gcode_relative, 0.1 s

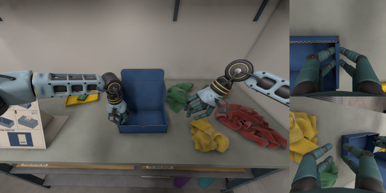R 451 -203 966, -1 43 -90, -1 90 43, 24, tips 18 -20 131, 19 20 131, -19 20 131, -19 -20 131. L 481 125 879, 1 0 -100, 0 100 0, 3, tips 18 9 130, 19 -10 130, -19 -10 131, -19 9 130. Base. Camera 138 -1 1328, 76 0 -65, 0 -100 0

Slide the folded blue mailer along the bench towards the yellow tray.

T1 G91 G1 X0.0 Y0.0 Z0.0 A0.0 B0.0 C0.0 S24.4
T2 G91 G1 X0.0 Y0.0 Z0.0 A0.0 B0.0 C0.0 S1.2
T2 M100 (thumb) 0.0 5.1 1.1
T2 M100 (index) 0.0 -8.1 2.0
T2 M100 (middle) 0.0 -8.1 2.0
T2 M100 (ring) 0.0 8.1 2.0
